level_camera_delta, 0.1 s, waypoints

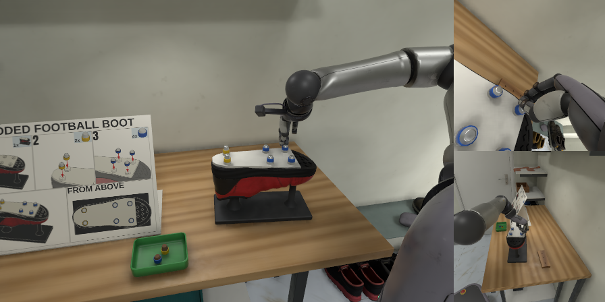R 150 322 656, 0 100 2, 11 -2 99, 0, tips 20 41 100, 19 47 104, 6 47 104, -9 36 47. Base. Camera 510, 0 47 89, 100 0 0

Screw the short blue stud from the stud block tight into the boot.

R501505495497496499500t494496501i500500499m499499499r500499504 B500500500
